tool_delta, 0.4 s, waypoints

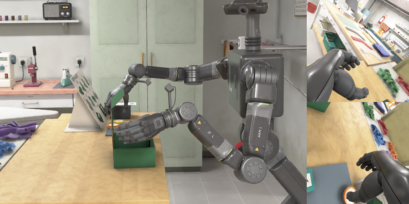R -174 477 2274, -16 98 11, -69 -3 -73, 71, tips 15 4 124, 21 90 125, 4 90 125, -12 91 122, -28 92 108. L -105 390 1602, -93 27 25, 26 0 97, 62, tips 15 -9 124, 21 -85 125, 4 -86 125, -13 -86 122, -27 -88 110. Base. Camera 581, 0 19 98, 100 1 0

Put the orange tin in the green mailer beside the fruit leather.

R443475527499499494501t500500500i500500500m500500500r500500500l500500500 L500500501500500500501i500501500m500501500r500500500l500501500 B500501500
